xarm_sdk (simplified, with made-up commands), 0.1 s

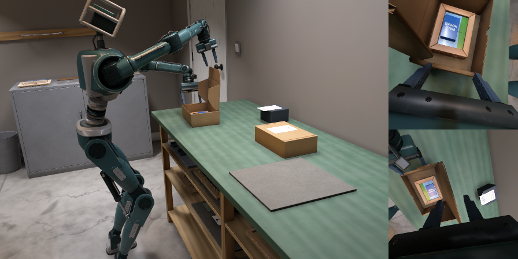R 614 -41 326, 27 -1 -96, 95 -15 27, 46. L 529 79 85, -5 -51 -86, -100 9 1, 93. Base. Camera -141 -1844 560, 32 90 -30, 94 -35 -5
right.set_servo_cartesian([614.3, -41.0, 326.5, 164.6, -2.1, 81.4])
right.set_gripper_position(355)
left.set_servo_cartesian([529.4, 79.2, 84.5, 179.3, -31.0, -94.7])
left.set_gripper_position(720)
base.move(0.0, 0.0, 0.0)

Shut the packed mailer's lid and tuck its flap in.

right.set_servo_cartesian([625.3, -38.7, 321.6, 163.7, -0.5, 83.3])
left.set_servo_cartesian([528.4, 77.8, 72.6, 180.3, -30.3, -95.2])
left.set_gripper_position(724)
base.move(0.0, 0.1, 0.0)
